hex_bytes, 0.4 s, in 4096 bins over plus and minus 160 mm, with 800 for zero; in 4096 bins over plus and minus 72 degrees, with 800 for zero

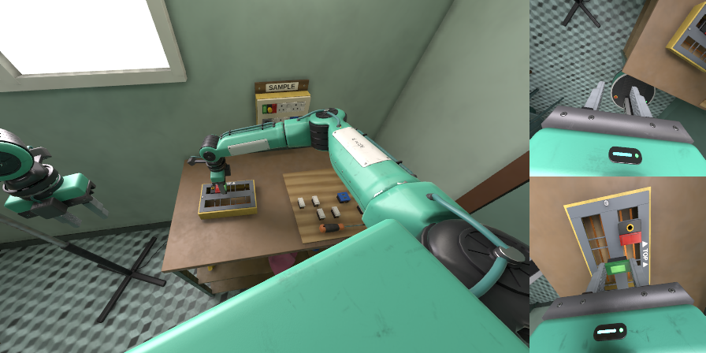R -177 596 467, 0 100 0, -13 0 99, 43. L -433 397 211, 0 100 -1, 92 1 40, 48. Base. Head -24 49. Camera 713, 0 75 66, 100 0 0

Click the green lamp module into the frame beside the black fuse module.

B8297686280C7F880EB248007F98028008008008F5800800800800800
